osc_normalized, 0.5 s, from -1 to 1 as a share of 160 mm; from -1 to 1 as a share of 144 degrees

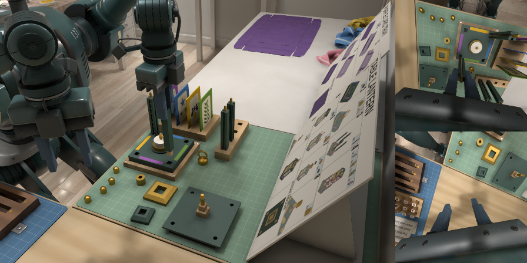R 375 -276 202, 0 0 -100, 82 58 0, 45. L 426 -42 175, 0 1 -100, 4 100 1, 15. Base. Camera 761 -589 563, -35 74 -57, 91 41 -3

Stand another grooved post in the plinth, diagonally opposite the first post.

[0.000, 0.000, 0.000, 0.000, 0.000, 0.000, 0.18, -0.013, -0.019, -0.064, -0.002, 0.002, 0.007, 0.83, 0.000, 0.000, 0.000]
